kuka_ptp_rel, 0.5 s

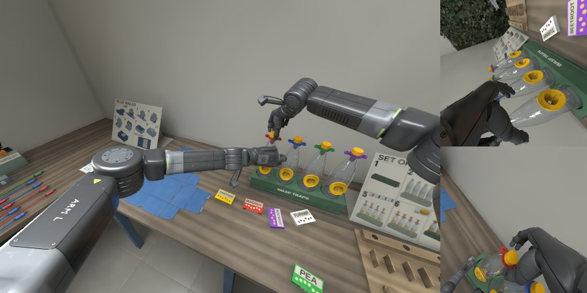R joints 104 36 -98 75 75 -66 47, 638 -223 308, 0 1 -100, 100 -7 0, 48, tips 15 15 125, 24 78 125, 6 78 125, -10 40 66, -22 40 59. L joints 85 5 -101 74 31 -9 -18, 585 -202 234, 86 -35 -37, 38 92 0, 86, tips 15 4 124, 23 -97 126, 6 -97 125, -10 -40 65, -21 -39 59. Torso joints 360. Base. Head 0 36. Camera 84 -2 647, 80 0 -59, 0 -100 0

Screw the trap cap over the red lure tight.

R: PTP_REL {A1 0.16, A2 0.03, A3 -0.13, A4 0.11, A5 -0.14, A6 -0.30, A7 -0.09}
R: GRIP(41.9)
R: SET_thumb({thumb_x 0.0, thumb_y 4.4, thumb_z 0.5})
R: SET_index({index_x -1.1, index_y -1.0, index_z 0.0})
R: SET_middle({middle_x 0.0, middle_y -0.9, middle_z 0.0})
L: PTP_REL {A1 -0.07, A2 0.23, A3 0.17, A4 0.42, A5 -0.16, A6 -0.24, A7 0.01}
L: GRIP(86.0)
